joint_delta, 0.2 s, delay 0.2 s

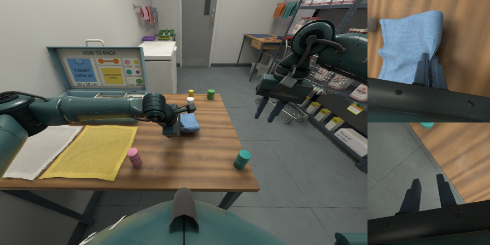R joints 103 58 -84 107 -75 102 -104, 421 -259 159, -2 5 -100, 41 91 4, 28. L joints 88 31 -94 112 -119 63 -7, 482 10 43, 44 -34 -83, -88 0 -47, 5. Torso joints 273. Base. Head 0 42. Camera 113 0 408, 74 0 -67, 0 -100 0

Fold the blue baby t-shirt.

L480506485541433505545495 B500500500
